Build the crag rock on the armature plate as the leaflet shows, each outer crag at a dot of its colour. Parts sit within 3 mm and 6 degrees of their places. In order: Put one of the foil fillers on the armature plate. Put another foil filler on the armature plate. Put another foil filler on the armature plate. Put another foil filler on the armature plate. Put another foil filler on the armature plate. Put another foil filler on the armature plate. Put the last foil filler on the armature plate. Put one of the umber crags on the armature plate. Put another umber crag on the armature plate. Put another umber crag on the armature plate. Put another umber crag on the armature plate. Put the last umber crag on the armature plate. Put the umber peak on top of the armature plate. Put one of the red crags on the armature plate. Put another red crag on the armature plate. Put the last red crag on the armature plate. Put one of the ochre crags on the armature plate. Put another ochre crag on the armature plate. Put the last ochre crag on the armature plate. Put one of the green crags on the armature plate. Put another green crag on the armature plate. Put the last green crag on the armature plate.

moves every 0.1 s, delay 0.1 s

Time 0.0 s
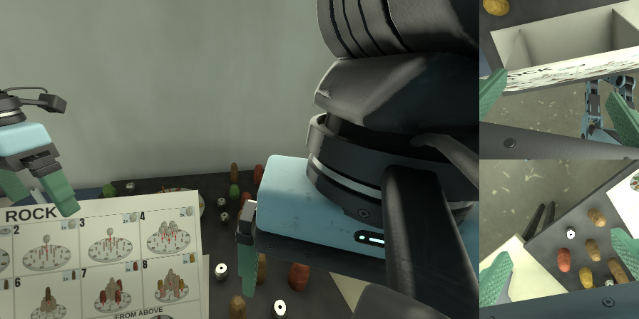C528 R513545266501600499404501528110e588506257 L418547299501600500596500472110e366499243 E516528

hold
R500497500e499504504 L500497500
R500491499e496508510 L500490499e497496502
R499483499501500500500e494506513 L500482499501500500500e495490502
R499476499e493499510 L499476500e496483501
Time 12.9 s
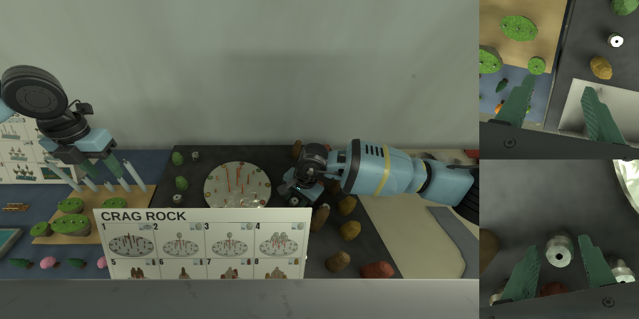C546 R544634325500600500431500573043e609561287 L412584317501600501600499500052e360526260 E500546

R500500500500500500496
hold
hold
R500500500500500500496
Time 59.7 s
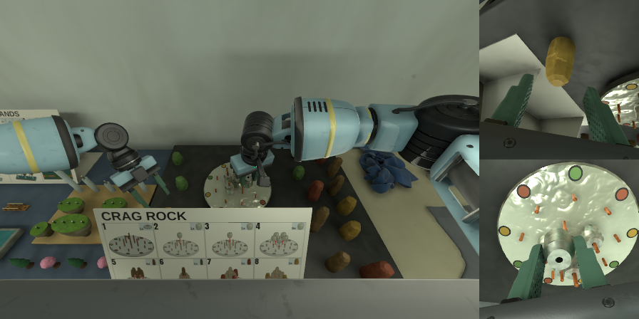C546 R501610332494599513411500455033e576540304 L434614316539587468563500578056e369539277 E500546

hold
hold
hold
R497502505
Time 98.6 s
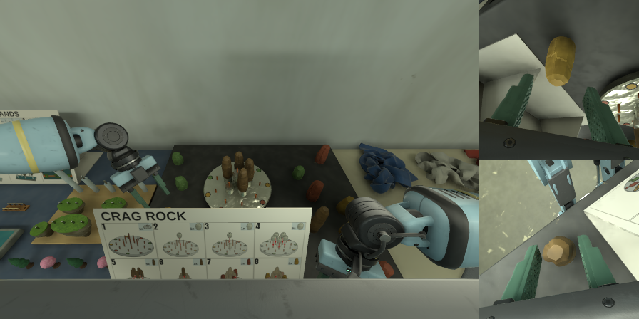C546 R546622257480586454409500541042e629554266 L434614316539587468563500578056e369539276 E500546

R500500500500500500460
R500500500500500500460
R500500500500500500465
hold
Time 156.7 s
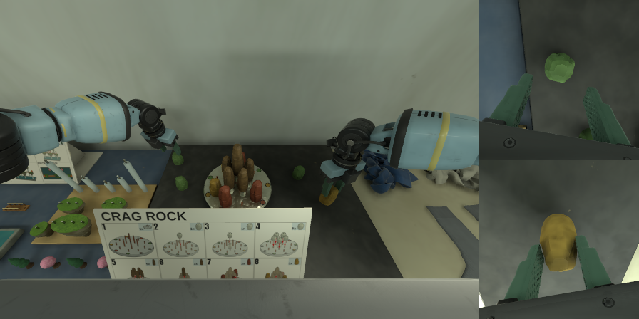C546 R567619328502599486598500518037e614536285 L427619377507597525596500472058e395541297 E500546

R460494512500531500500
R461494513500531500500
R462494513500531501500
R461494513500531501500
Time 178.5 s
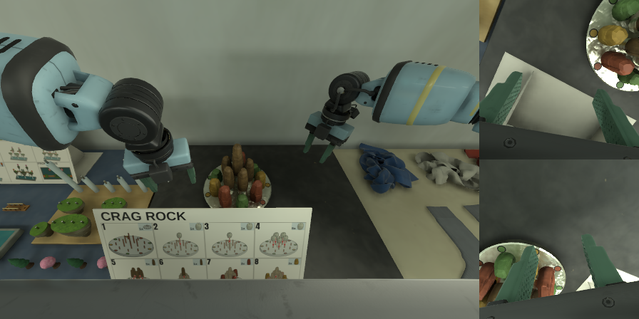C546 R556597346490599491565500424050e606529290 L456584309496599514596500527080e388506282 E500546

hold
hold
hold
hold
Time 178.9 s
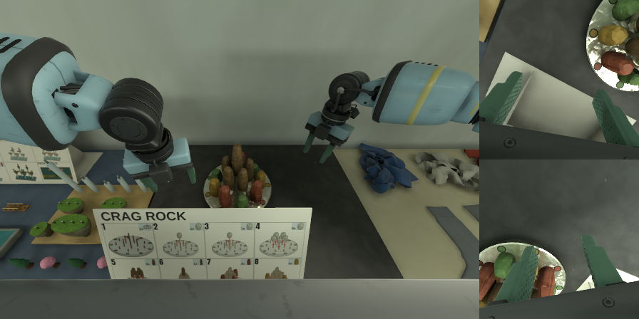C546 R556597346490599491565500424050e606529290 L456584309496599514596500527080e388506282 E500546

done
